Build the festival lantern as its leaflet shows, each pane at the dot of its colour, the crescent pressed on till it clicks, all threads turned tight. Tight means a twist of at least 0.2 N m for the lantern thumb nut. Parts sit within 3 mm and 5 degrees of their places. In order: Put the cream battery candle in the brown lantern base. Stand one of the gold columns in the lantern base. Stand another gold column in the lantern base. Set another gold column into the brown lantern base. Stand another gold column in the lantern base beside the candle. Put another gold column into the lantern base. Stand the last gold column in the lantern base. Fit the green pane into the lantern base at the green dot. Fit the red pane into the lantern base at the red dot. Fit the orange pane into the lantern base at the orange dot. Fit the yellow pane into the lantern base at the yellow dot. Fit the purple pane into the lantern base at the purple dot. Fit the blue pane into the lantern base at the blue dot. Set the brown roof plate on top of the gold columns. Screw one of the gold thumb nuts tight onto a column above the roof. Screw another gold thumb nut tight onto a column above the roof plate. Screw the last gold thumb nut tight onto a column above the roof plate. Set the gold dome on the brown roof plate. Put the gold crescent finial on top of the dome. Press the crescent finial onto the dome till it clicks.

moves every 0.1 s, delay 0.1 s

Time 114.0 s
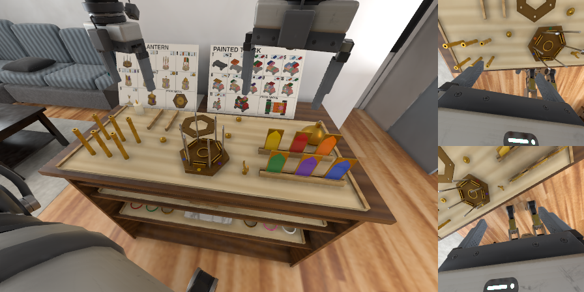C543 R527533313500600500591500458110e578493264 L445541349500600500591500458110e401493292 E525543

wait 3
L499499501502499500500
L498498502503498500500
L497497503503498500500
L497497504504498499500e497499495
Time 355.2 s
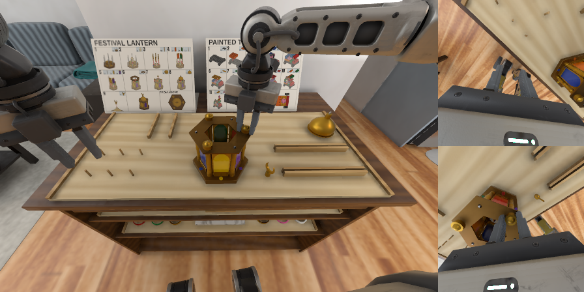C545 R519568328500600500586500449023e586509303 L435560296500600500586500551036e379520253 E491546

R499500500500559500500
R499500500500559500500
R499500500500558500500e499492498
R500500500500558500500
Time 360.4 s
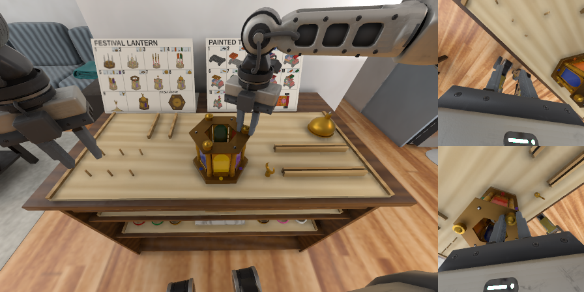C545 R518568328500600500583500444022e586510303 L435560296500600500586500551036e379520253 E491546

R499500500500556500500
R499500500500555500500
R499500500499555500500e498491498
R499500500499556500500
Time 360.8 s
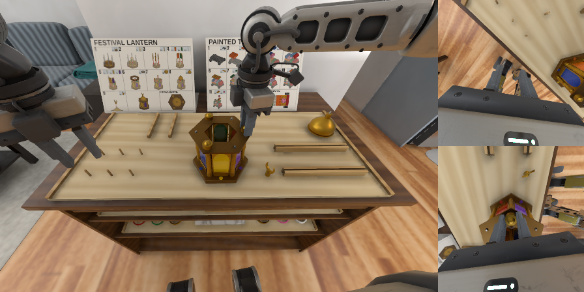C545 R518568328500600500523500403022e586507303 L435559296500600500586500551036e379520253 E491546

R499500500500556500500
R499500500500556500500
R499500500499556500500e497491498
R499500500499555500500
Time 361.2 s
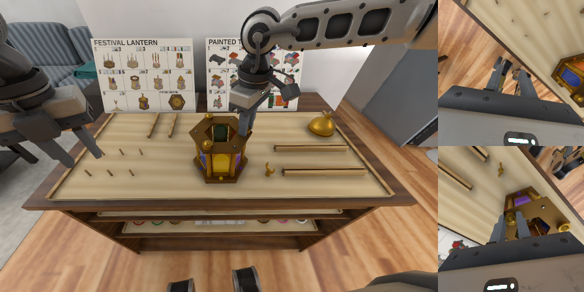C545 R518568328500600500433500426022e585503302 L435559296500600500586500551036e379520253 E491546

R499500500500551500500
R499500500500546500500
R499500500500544500500
R499500500500544500500e497491497
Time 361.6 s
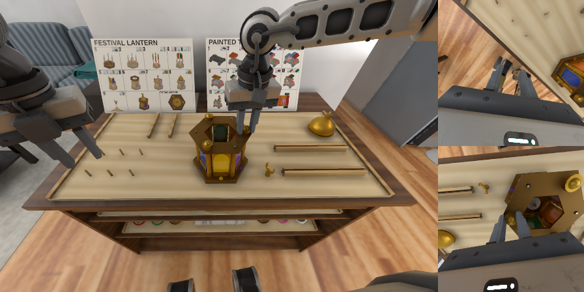C545 R519568328500600500400501491022e584500301 L435560296500600500586500551036e379520253 E491546

R499500500500544500500
R499500500500545500500
R499500500500546501500
R499500500500543501500e496491497
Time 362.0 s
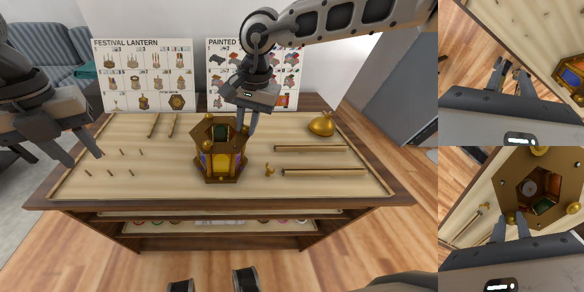C545 R518568328501600500416500555023e582496300 L435559296500600500586500551036e379520253 E491546

R500500501500527500500
hold
hold
R500500500500501500512
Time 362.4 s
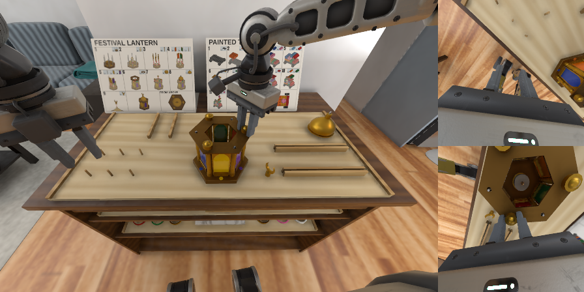C545 R518568328500600500437500578024e582494299 L435560296500600500586500551036e379520253 E491546

hold
hold
hold
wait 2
R500488500
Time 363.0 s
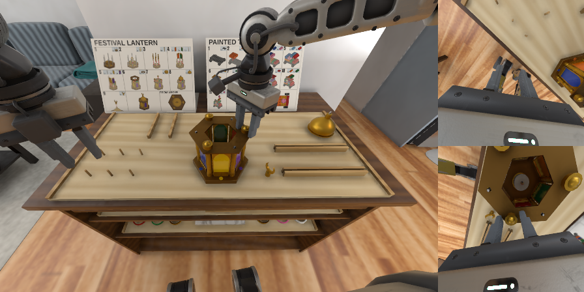C545 R518568328500600500438500578036e582494299 L435560296500600500586500551036e379520253 E491546

R502477501
R515477507
R530484515
R541495520
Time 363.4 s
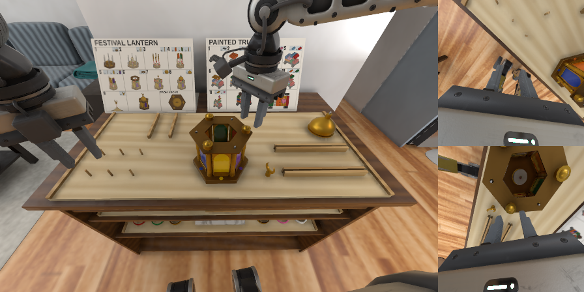C545 R523560330500600500438500578036e584492297 L435560296500600500586500551036e380520253 E491546

R546504522500499500500
R547508523
R547508524500499500500e520511492
R547508523e517511493
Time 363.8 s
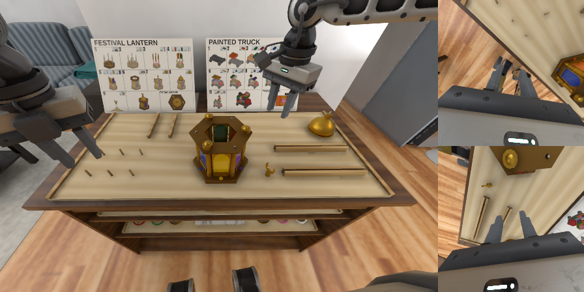C545 R543561340500600500437500578036e595497293 L435560296500600500586500551036e379520253 E491546

R547508523501499499503e517518495
R548509523e515520497
R548508523e510514498
R547508523500499500500
